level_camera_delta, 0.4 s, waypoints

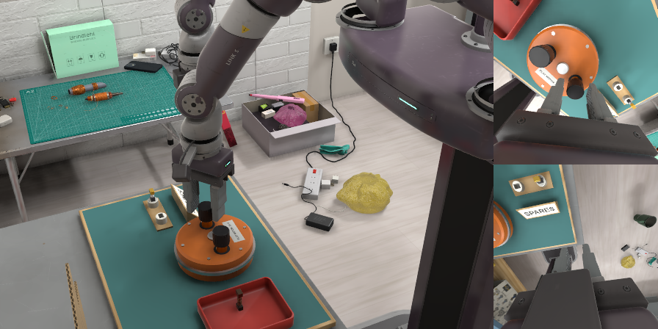R -100 604 1066, 1 100 0, -40 0 91, 26. L -82 658 849, 0 100 0, -88 0 47, 42. Base. Camera 755, -1 56 83, 100 1 0

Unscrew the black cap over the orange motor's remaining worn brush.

R500500500 L500500500500604500460 B500500500
